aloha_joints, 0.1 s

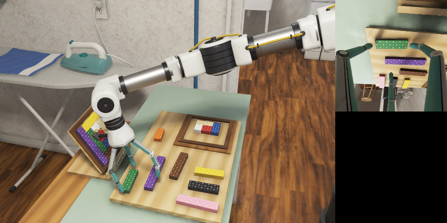R joints 71 10 -77 29 -103 91 -36, 641 -85 62, -24 2 -97, -57 -81 12, 125, tips 0 -69 200, 60 34 200, -60 35 199. Torso joints 414. Base. Camera 421 666 801, 12 -83 -54, -99 -12 -4
[1.246, 0.170, -1.335, 0.507, -1.790, 1.583, -0.628, 0.72, 0.000, -0.069, 0.200, 0.060, 0.034, 0.200, -0.060, 0.035, 0.199, 0.414, 0.000, 0.000, 0.000]

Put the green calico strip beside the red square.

[1.241, 0.161, -1.336, 0.483, -1.792, 1.572, -0.643, 0.72, 0.000, -0.069, 0.200, 0.060, 0.034, 0.200, -0.060, 0.035, 0.200, 0.414, 0.000, 0.000, 0.000]
